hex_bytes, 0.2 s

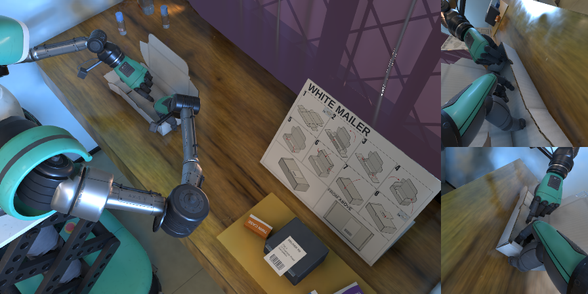R -162 1168 851, 6 100 4, -66 1 75, 8, tips 9 28 125, 17 54 123, 6 47 68, -10 43 52, -22 41 51. L -255 1169 982, 25 94 22, -71 2 71, 45, tips 11 -7 124, 15 -90 125, 6 -44 74, -10 -40 66, -21 -39 59. Base. Camera 1185, 0 84 55, 100 0 0

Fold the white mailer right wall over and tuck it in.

80E80780B7EA84D810FFF8008008008008008008008008008008008008008008008008008008008008006F5800800800800800800800800800800800800800800800800800800
